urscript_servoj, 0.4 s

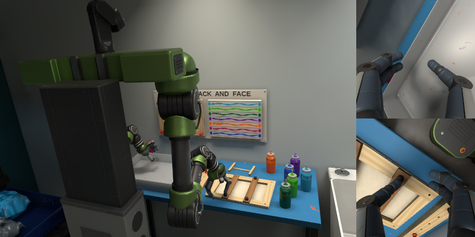R joints -9 -18 123 -36 -82 -122, 388 -242 44, 3 -3 -100, -61 79 -4, 50, tips 0 -35 144, 12 33 146, -12 32 147. L joints 11 12 92 30 -102 5, 640 223 87, 72 -26 -64, -68 -44 -59, 46, tips 0 32 145, 12 -31 147, -12 -31 147. Torso joints 679. Base. Camera -713 -571 805, 87 40 -30, 39 -92 -10
servoj([-0.1495, -0.3125, 2.1410, -0.6280, -1.4350, -2.1208]) # right
rq_move(153) # right
set_thumb([0.000, -0.035, 0.144]) # right
set_index([0.012, 0.033, 0.146]) # right
set_middle([-0.012, 0.032, 0.147]) # right
servoj([0.1996, 0.2117, 1.6125, 0.5295, -1.7759, 0.0802]) # left
rq_move(162) # left
set_thumb([0.000, 0.032, 0.145]) # left
set_index([0.012, -0.031, 0.147]) # left
set_middle([-0.012, -0.031, 0.147]) # left
set_torso([0.679])
set_base([0.000, 0.000, 0.0000])

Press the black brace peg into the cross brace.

servoj([-0.1331, -0.3012, 2.1420, -0.5908, -1.4616, -2.1467]) # right
rq_move(157) # right
set_thumb([0.000, -0.032, 0.146]) # right
set_index([0.012, 0.031, 0.146]) # right
set_middle([-0.012, 0.031, 0.147]) # right
servoj([0.1983, 0.2138, 1.6140, 0.5292, -1.7790, 0.0832]) # left
set_index([0.012, -0.031, 0.146]) # left
set_middle([-0.012, -0.031, 0.146]) # left
set_torso([0.678])
